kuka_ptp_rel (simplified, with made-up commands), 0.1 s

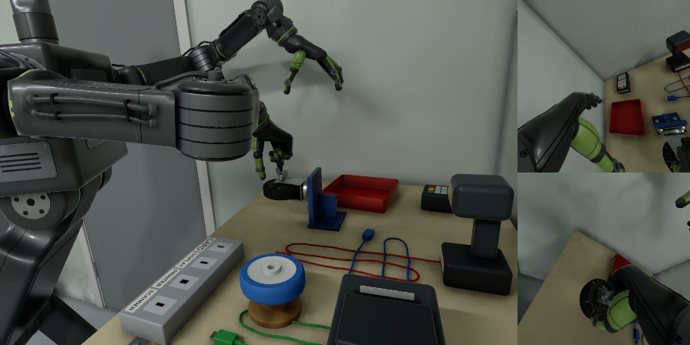R joints 81 17 -86 104 -123 66 -136, 450 85 129, 0 0 -100, 69 73 0, 33, tips 15 14 124, 14 82 126, 6 44 74, -10 40 66, -22 39 60. L joints 102 39 -79 89 74 -81 42, 581 164 312, 0 -1 -100, -99 15 0, 96, tips 15 19 119, 21 -113 120, 4 -113 122, -13 -114 118, -28 -111 98. Torso joints 448. Base. Camera 375 -684 351, 5 96 -28, 99 -8 -8

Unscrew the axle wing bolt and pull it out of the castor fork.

R: PTP_REL {A1 -0.06, A2 2.27, A3 0.06, A4 1.90, A5 0.34, A6 -0.30, A7 -0.55}
R: GRIP(33.0)
L: PTP_REL {A1 -0.01, A2 -0.08, A3 -0.02, A4 -0.10, A5 -0.01, A6 0.01, A7 -0.02}
